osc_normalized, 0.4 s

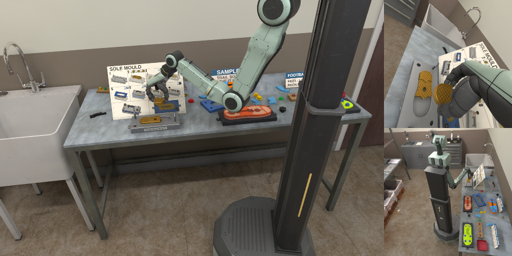R 603 -225 147, -6 -11 -99, 97 -26 -2, 59, tips 19 15 149, 31 89 150, 8 97 150, -13 52 68. Base. Camera 215 1005 825, 14 -81 -57, -99 -15 -4

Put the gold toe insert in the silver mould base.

[-0.014, 0.010, -0.031, 0.000, 0.000, 0.229, 0.23, 0.000, 0.000, 0.000, 0.000, 0.000, 0.000, 0.000, 0.000, 0.000, 0.000, 0.000, 0.000, 0.000, 0.000, 0.000]
